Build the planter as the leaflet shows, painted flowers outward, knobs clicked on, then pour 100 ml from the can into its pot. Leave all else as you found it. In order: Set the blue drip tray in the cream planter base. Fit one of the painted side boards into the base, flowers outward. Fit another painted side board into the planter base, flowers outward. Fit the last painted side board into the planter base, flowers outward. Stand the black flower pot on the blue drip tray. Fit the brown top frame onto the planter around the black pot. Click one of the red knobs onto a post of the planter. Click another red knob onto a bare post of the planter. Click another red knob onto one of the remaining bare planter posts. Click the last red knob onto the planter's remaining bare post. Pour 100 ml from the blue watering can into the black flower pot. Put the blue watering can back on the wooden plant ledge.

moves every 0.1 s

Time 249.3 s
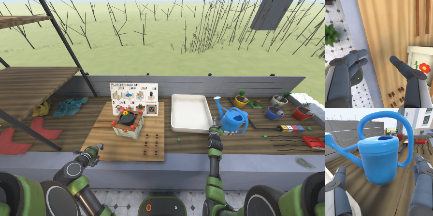C546 R622672375584511554554500416126t500415641i512583642m488584642e557659248 L403667317482591537530469590050t500534646i512467647m488467646e465655225 E500546

done
